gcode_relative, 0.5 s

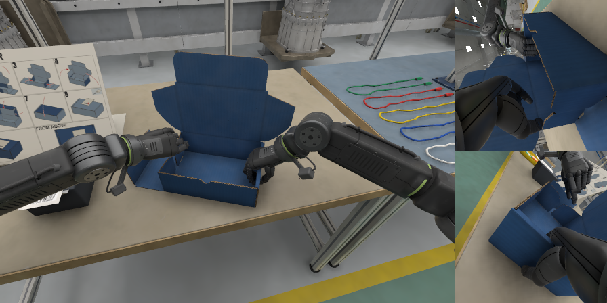R 481 -78 16, 0 0 -100, 20 98 0, 4, tips 13 30 103, 17 47 105, 4 48 104, -10 49 101, -23 50 92. L 535 138 93, 80 -8 -59, -3 99 -16, 16, tips 13 -23 103, 12 -67 105, 6 -37 59, -8 -35 50, -19 -34 46. Base. Head 0 45. Camera 134 1 471, 71 0 -71, 0 -100 0

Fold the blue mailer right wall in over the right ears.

T1 G91 G1 X17.9 Y-19.0 Z0.4 A-0.3 B0.1 C4.4 S0.0
T2 G91 G1 X9.0 Y36.6 Z27.5 A-13.1 B24.3 C0.3 S12.9
T2 M100 (thumb) 0.1 -1.8 0.2
T2 M100 (index) 0.2 8.4 0.0
T2 M100 (middle) 0.1 0.5 1.1
T2 M100 (ring) 0.1 -0.5 1.9
T2 M100 (little) -0.6 -0.5 0.3
